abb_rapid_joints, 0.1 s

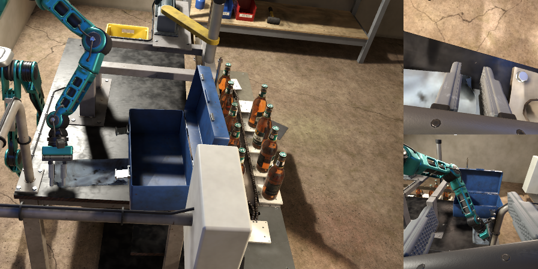R joints 35 9 3 123 -78 93 -37, 350 -58 527, -8 99 -7, 96 9 26, 94. L joints 56 54 -110 83 -3 -31 -72, 499 363 22, 66 7 -74, 10 -99 0, 27. Torso joints 210. Camera 1567 627 1177, -76 13 -64, 6 99 14
T_ROB_R: MoveAbsJ [34.6,8.8,3.1,123.2,-78.4,93.1,-37.5], vmax, fine, tool0;
T_ROB_R: g_MoveTo 94.0;
T_ROB_L: MoveAbsJ [56.1,54.4,-110.1,83.1,-2.6,-31.4,-71.6], vmax, fine, tool0;
T_ROB_L: g_MoveTo 26.6;
Set_torso [210.4];

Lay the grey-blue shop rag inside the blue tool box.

T_ROB_L: MoveAbsJ [56.1,54.4,-110.1,83.0,-2.7,-31.3,-71.5], vmax, fine, tool0;
T_ROB_L: g_MoveTo 0.0;
